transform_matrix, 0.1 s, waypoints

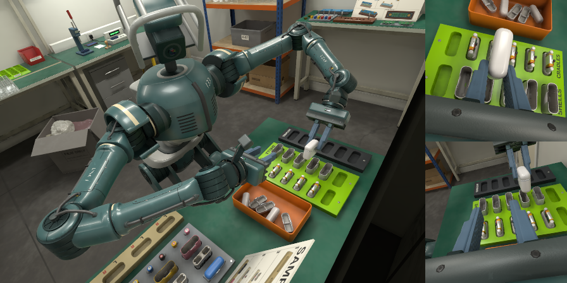R 394 -28 181, 0 94 -34, 100 1 1, 36. L 458 146 117, 1 -76 -65, -100 0 -1, 21. Base. Camera 667 -430 643, -59 50 -63, 73 67 -15
right matrix: -0.008 1.000 -0.005 0.394 0.339 0.007 0.941 -0.028 0.941 0.006 -0.339 0.181; gripper: 0.036
left matrix: -0.010 -1.000 0.011 0.458 -0.652 -0.002 -0.758 0.146 0.758 -0.015 -0.652 0.117; gripper: 0.021
base: 0.000 0.000 0.000

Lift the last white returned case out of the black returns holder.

right matrix: -0.012 1.000 0.006 0.394 0.335 -0.002 0.942 -0.028 0.942 0.014 -0.335 0.182
left matrix: -0.008 -1.000 0.005 0.407 -0.557 0.001 -0.831 0.067 0.831 -0.009 -0.557 0.126; gripper: 0.000
base: 0.000 -0.001 0.000
